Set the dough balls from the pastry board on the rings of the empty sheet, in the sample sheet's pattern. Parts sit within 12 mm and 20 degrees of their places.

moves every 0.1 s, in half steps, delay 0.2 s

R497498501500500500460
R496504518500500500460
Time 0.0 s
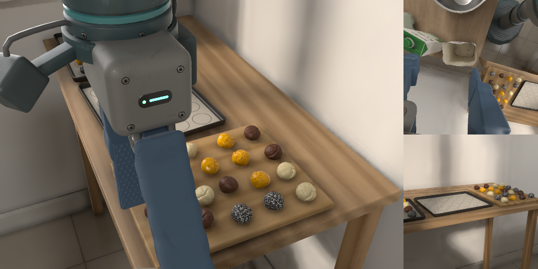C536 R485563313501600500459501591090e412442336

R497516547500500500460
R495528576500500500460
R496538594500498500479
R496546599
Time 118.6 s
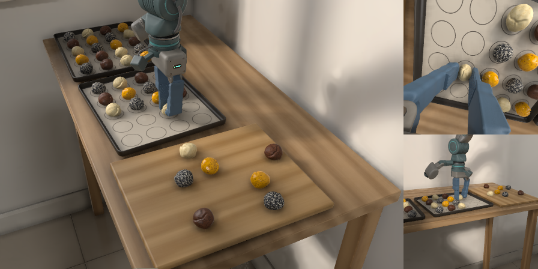C536 R480635462500600500453500588026e434500418

hold
hold
hold
hold
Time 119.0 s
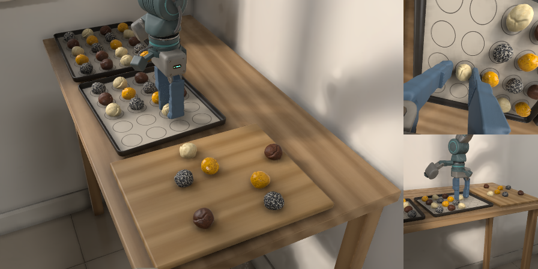C536 R480635462500600500453500588038e434500418

hold
R497470501
R499442497500498500500
R511420474501494498500
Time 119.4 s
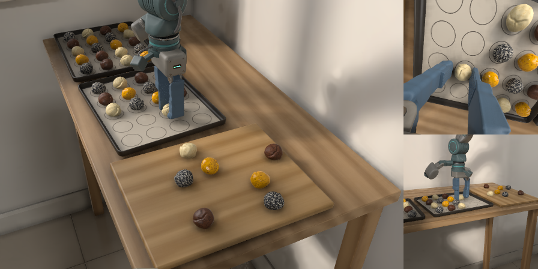C536 R480635462500600500453500588038e434500418

R527424444500488500506
R540442415500486500500
R545466397500484500500
R545484387500484500500
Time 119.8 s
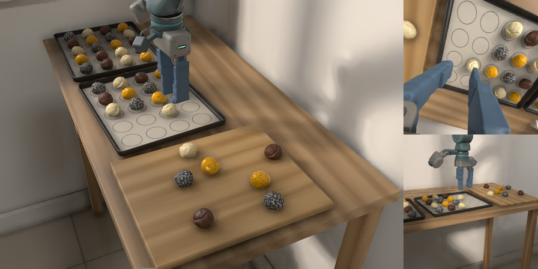C536 R484621455500600500448500585038e433489413

R543490386499484502500
R540496384499486502500
R536498383500486500500
R532498381500484500500
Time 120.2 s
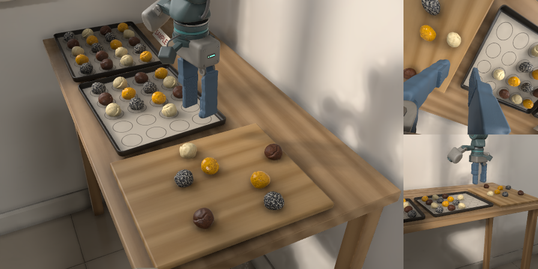C536 R496618435500600500439500579044e440485401

R531496380498484499500
R528498381498486499500
R524500380498486499500
R520504380500484500500
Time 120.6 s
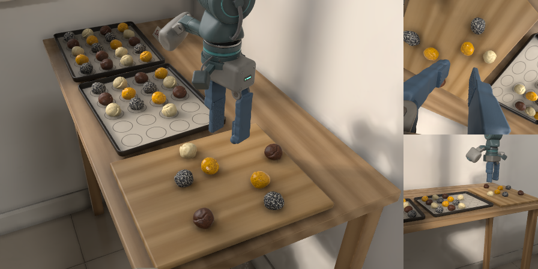C536 R509618414500600500430500572044e447485389

R518506384498484499500
R511514400498488499500
R506520422498490499500
R502518455
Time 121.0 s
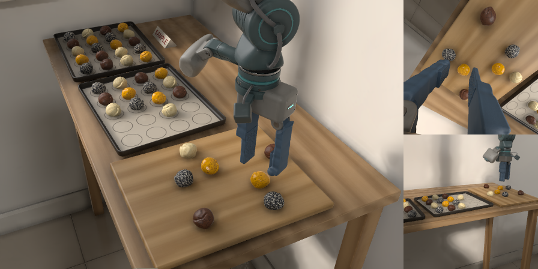C536 R522619393500600500423500564044e453489376

R499512482498496499500
R498504499
hold
R499498502
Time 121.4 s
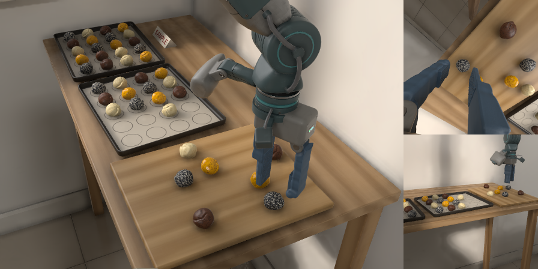C536 R526623385500600500420500560044e457494371

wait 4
R498496505
hold
hold
R499498502
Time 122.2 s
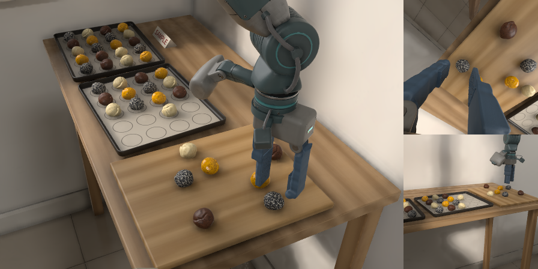C536 R526623386500600500420500560044e457495371

hold
hold
R496520500
R496540498
R496546498
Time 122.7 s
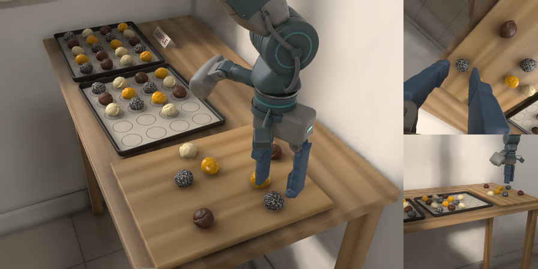C536 R526623386500600500420500560044e457495371

R499530497
R499516497
R499508497
hold
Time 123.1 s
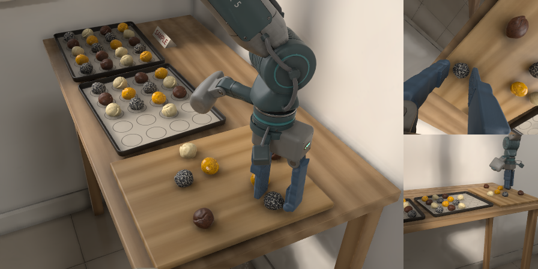C536 R526632385500600500420500560044e459501371

hold
hold
R497496501500500500480
R498496499
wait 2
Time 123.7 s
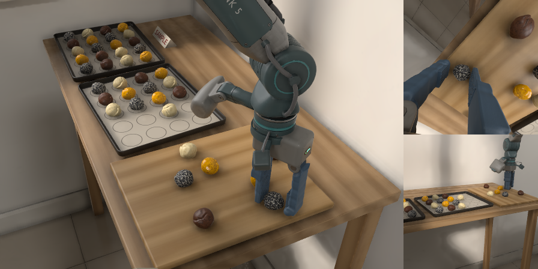C536 R526633385500600500420500560044e459502371

R499498502
hold
hold
hold
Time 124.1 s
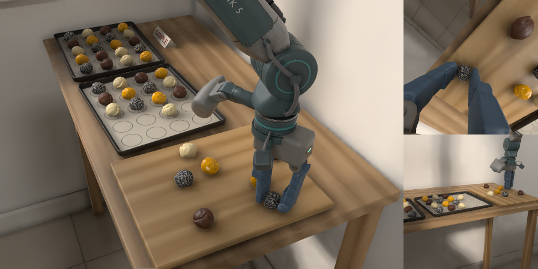C536 R527632385500600500420500561029e459502371

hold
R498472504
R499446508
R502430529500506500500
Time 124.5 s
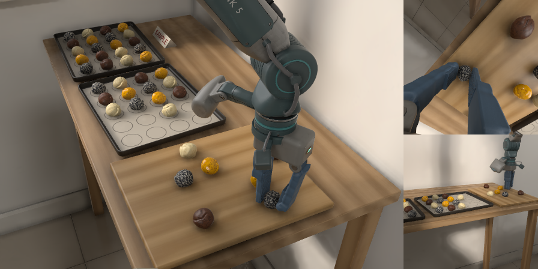C536 R527632385500600500420500561027e459502371

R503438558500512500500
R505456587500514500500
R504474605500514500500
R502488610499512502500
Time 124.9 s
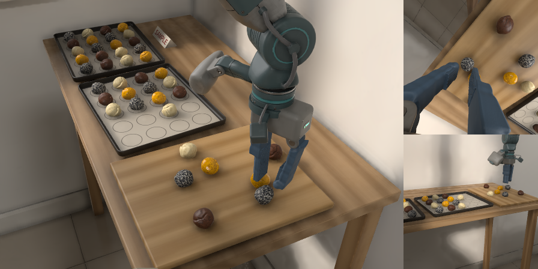C536 R525621390501600500423500564025e456493373

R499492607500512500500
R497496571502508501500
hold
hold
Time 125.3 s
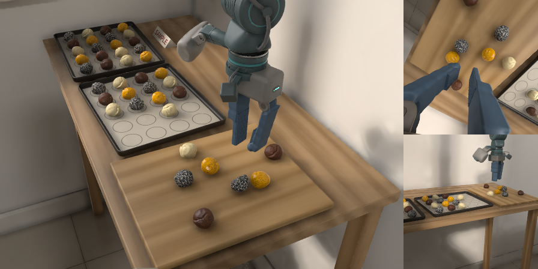C536 R516618409501600499429501570024e451489384

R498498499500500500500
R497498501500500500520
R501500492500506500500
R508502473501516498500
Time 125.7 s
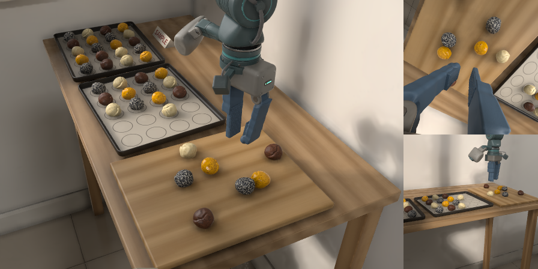C536 R515618412500600500430500572024e450489386

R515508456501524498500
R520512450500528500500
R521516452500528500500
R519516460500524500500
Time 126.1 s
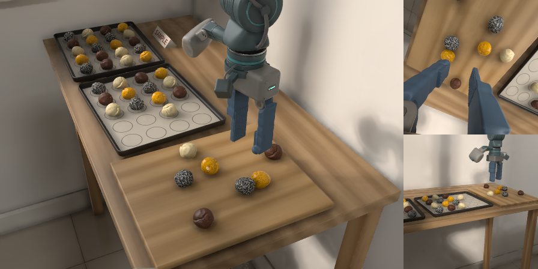C536 R518619409500600500437500578044e452491384

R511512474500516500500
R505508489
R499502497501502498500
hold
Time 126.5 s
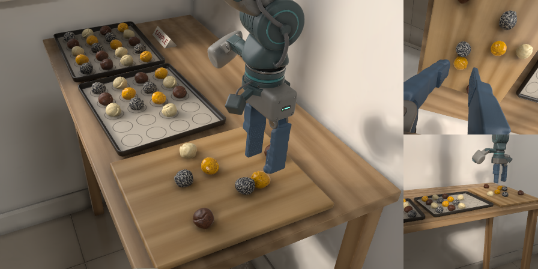C536 R524623402499600500451499587044e455496380

hold
hold
R498504495
R498512490
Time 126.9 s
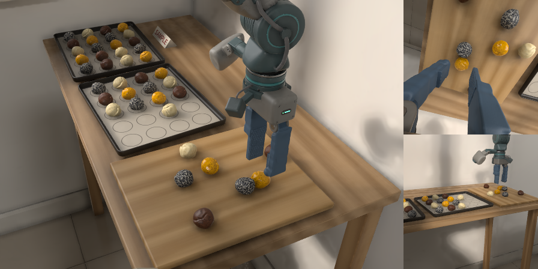C536 R524623402500600501452499588044e455496380

R498524490
R499532497
R498532499
R498526499
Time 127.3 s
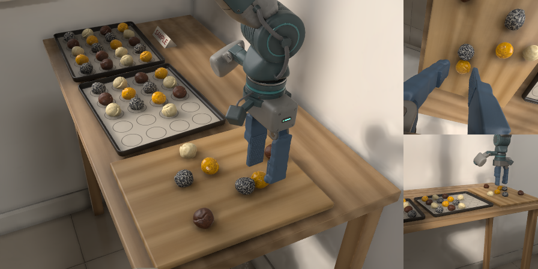C536 R524627400500600501452499588044e456498379

R499516497
R499508497498500499480
R499502497
R499498497
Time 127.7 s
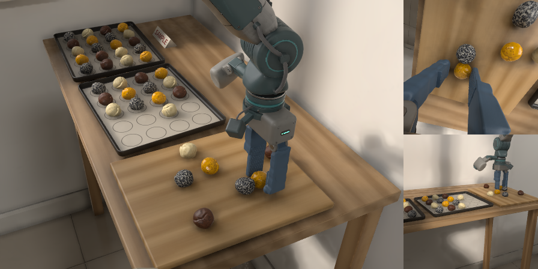C536 R525632400500600501452499588044e457503379

hold
hold
hold
hold
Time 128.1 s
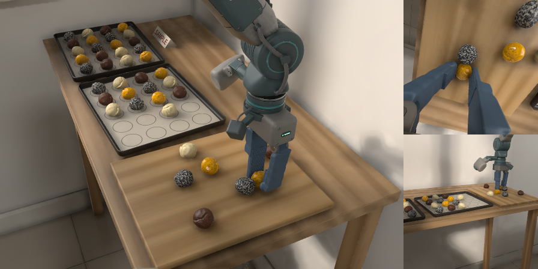C536 R525633399500600500452500588029e458503379

hold
hold
hold
hold
hold
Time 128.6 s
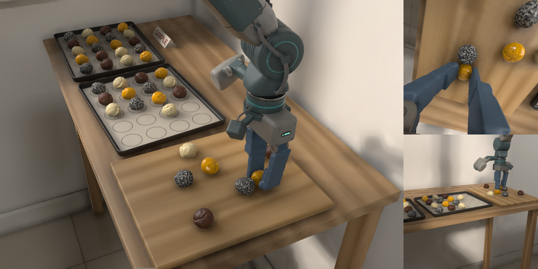C536 R525632400500600500452500588026e458503379

R498498499
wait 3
R498470499
R494444504
R474428519
R447438540
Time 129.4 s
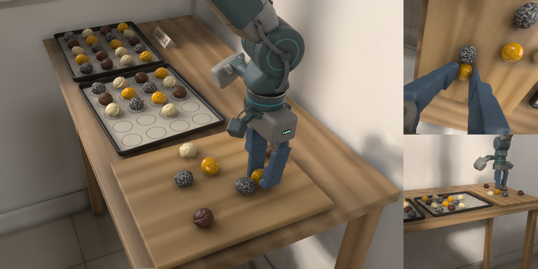C536 R525630399500600500452500588026e457503379

R428454560
R414472572
R408488575
R408494575
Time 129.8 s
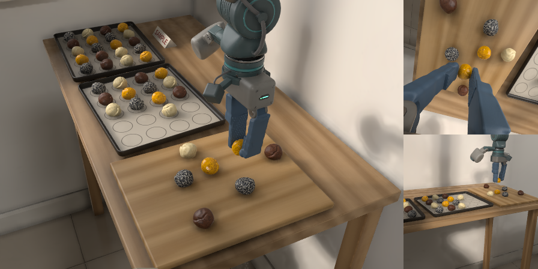C536 R514619407501600500452500588026e451489382

R409496574
R409496574
R409496574
R409498574
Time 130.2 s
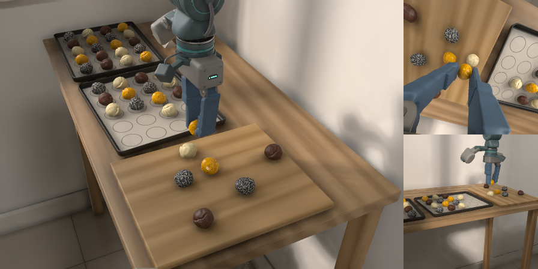C536 R494618421501600500452501588026e442480392

R411498574
R409502574
R410506572
R413514569
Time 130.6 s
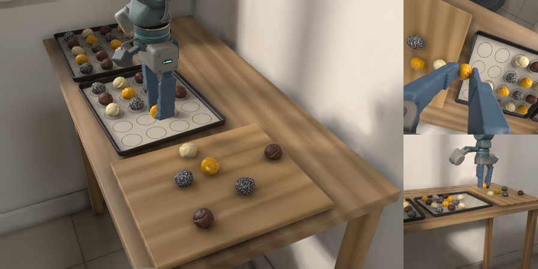C536 R475618435500600500452500588026e433475401

R429526558
R447534542
R471528520502502501500
R489518506
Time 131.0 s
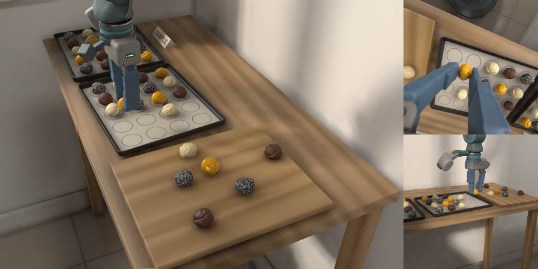C536 R458623447500600500452501588026e425475412

hold
hold
hold
hold
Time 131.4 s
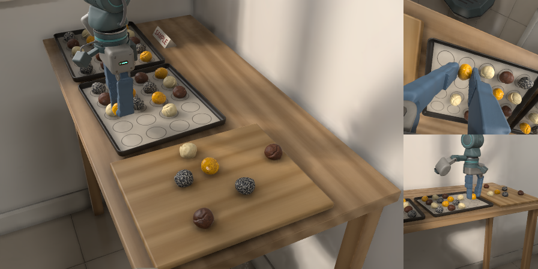C536 R455626448500600500453500588026e424479415

hold
hold
hold
R500498496
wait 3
R499518502
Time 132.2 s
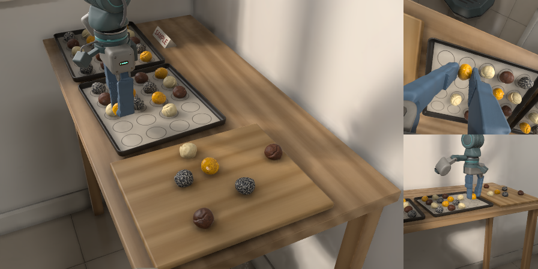C536 R455626448500600500453500588026e424479415

R498538504500498500500
R497544501
R498530499
R497516497
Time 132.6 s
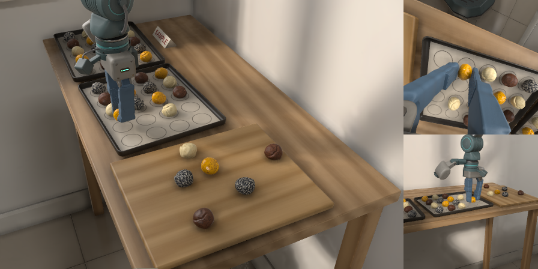C536 R455631449500600500452500588026e425482416

R499508497500500500512
hold
hold
hold
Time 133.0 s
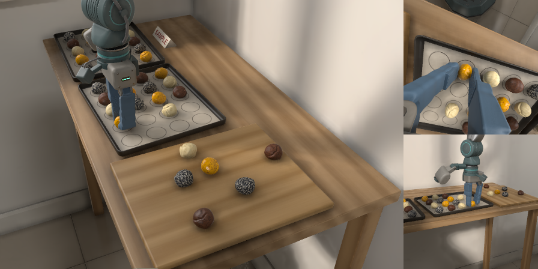C536 R455635449500600500452500588026e426486418

hold
hold
hold
hold
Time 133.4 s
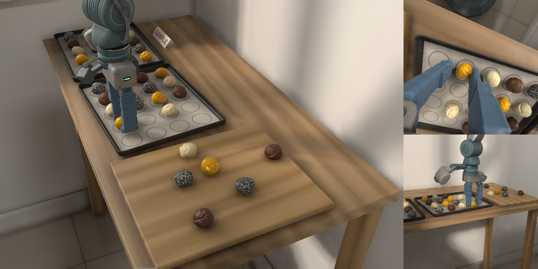C536 R455635449500600500452500588038e426486418

R497470501
R499442497
R510424478
R525428452500500500505
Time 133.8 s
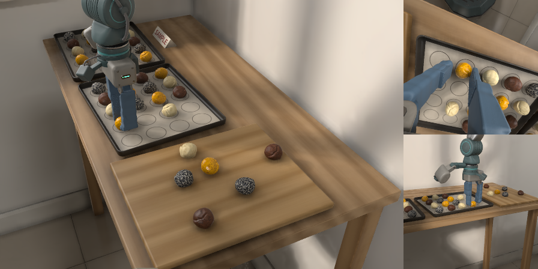C536 R455632449500600500452500588038e426485418

R541444426
R549464412
R553482403
R555490404
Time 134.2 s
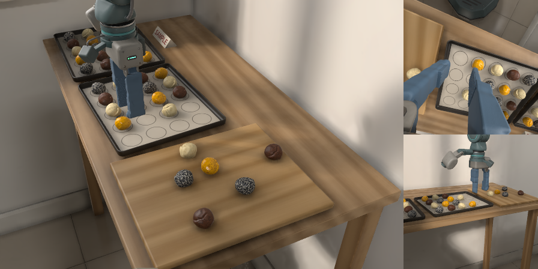C536 R462620439500600500452500588043e426474409

R554494401
R554498401
R556502402
R554508406
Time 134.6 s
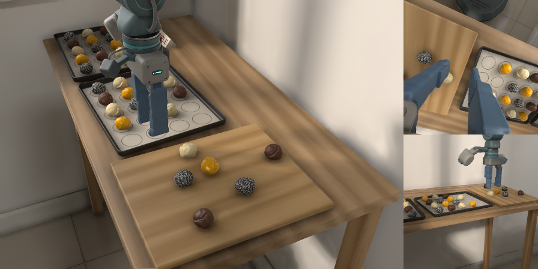C536 R475618421500600500452500588043e433472397

R546516420
R534520436
R519520462
R507512484
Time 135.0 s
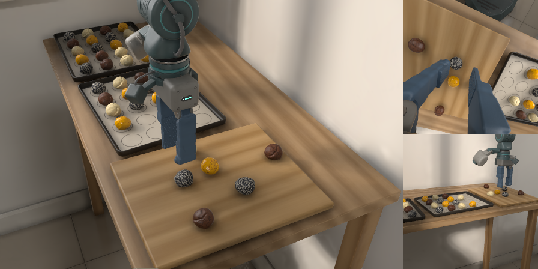C536 R487621404499600500452500588043e441474386

R499504497
hold
hold
hold
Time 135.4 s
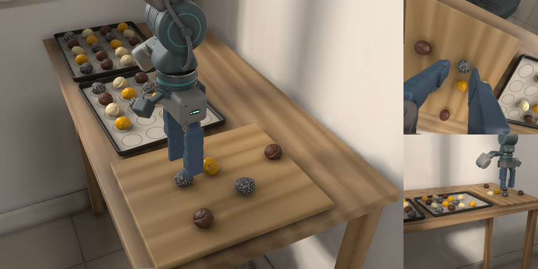C536 R489623401500600500452500588043e444477383

hold
R497498501
hold
R497498501
R497498501
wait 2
R497520501
R499540502
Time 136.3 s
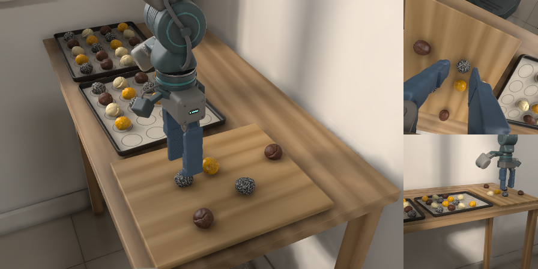C536 R489623401500600500452500588043e444477383

R499546502
R500532500
R499518497
R500508496501500498480
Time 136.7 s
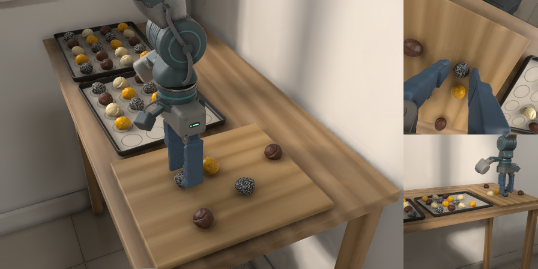C536 R489631402500600500452500588043e447482385

R501500494
hold
hold
hold
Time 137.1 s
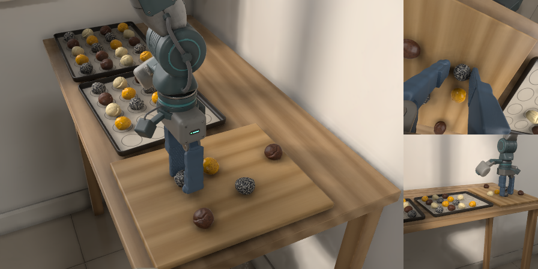C536 R489633401500600500452500588043e448484385

hold
hold
hold
hold
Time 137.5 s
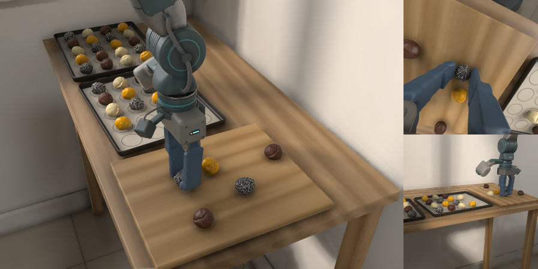C536 R489633401500600500452500588031e448484385

hold
hold
R500470500
R500444504
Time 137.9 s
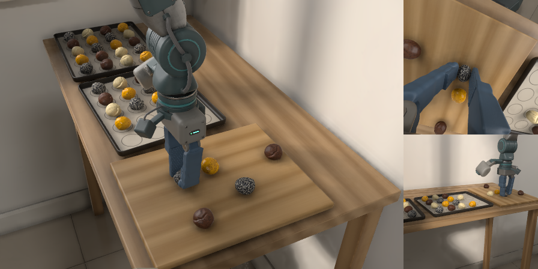C536 R489633401500600500452500588027e448484385

R502430529
R503440558
R508458586
R511476599
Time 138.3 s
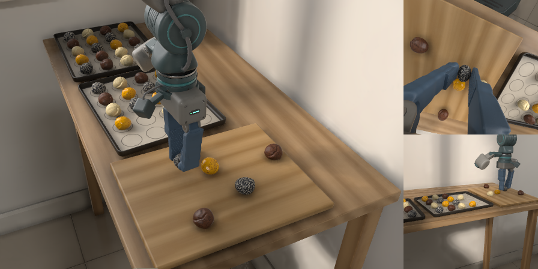C536 R489623404501600500452500588026e444478384

R511488605
R510494607502500501500
R510496607
R510498607
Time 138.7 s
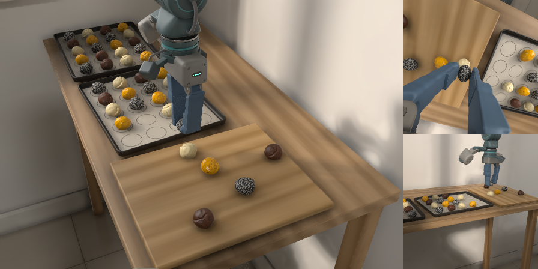C536 R490618424500600499452501588026e440478394

R512498608
R510502607
R511508605
R511514601
